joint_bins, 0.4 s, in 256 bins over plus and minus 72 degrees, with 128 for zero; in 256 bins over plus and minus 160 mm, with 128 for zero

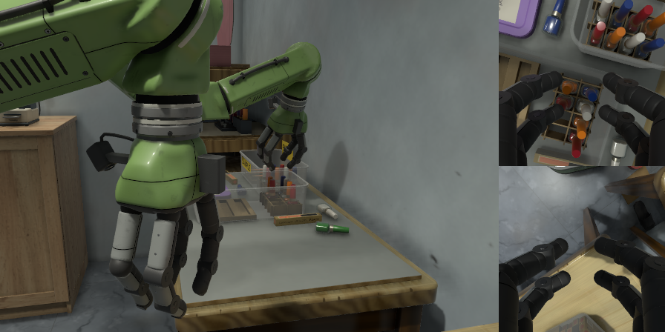R joints -24 -39 83 63 128 137 72, 389 -58 134, 0 0 -100, 17 99 0, 24, tips 18 -20 147, 18 20 147, -18 20 146, -18 -20 146. L joints 40 19 18 74 32 -141 -133, 395 573 123, -23 28 -93, 77 64 0, 37, tips 18 27 147, 18 -26 146, -18 -26 147, -18 26 147. Torso joints 702. Base. Camera 533 -370 337, -21 95 -23, 97 22 1

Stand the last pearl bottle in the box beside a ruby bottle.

128 127 128 129 128 128 128 49 128 128 128 128 128 128 128 128 128 128 128 128 129 145 133 95 149 127 197 78 128 128 128 128 128 128 128 128 128 128 128 128 128 128 128 128
